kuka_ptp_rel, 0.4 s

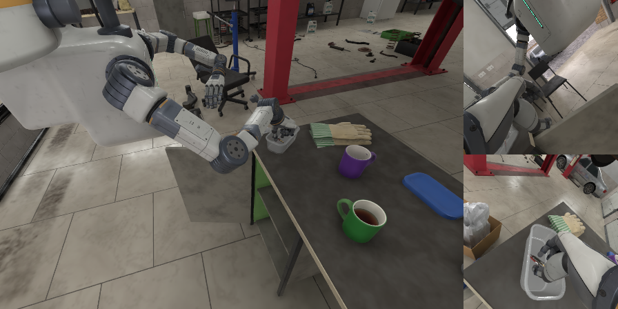R joints 46 26 -59 85 35 -60 37, 528 -47 381, -3 9 -100, 96 28 0, 10, tips 15 30 124, 15 64 125, 6 44 73, -10 41 66, -22 39 59. L joints 63 69 -86 100 147 -76 -106, 286 152 476, -21 -45 -87, 37 79 -50, 50, tips 15 -14 124, 21 -79 125, 4 -79 125, -12 -80 122, -27 -82 109. Torso joints 555. Camera 166 -668 922, 17 72 -67, 96 -28 -5

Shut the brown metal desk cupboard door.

R: PTP_REL {A1 0.76, A2 0.36, A3 0.43, A4 1.38, A5 0.63, A6 -1.63, A7 0.17}
R: GRIP(9.4)
R: SET_middle({middle_x 0.1, middle_y 0.0, middle_z 1.1})
L: PTP_REL {A1 -3.50, A2 0.08, A3 -1.05, A4 0.63, A5 -3.17, A6 6.03, A7 -0.78}
L: GRIP(49.7)
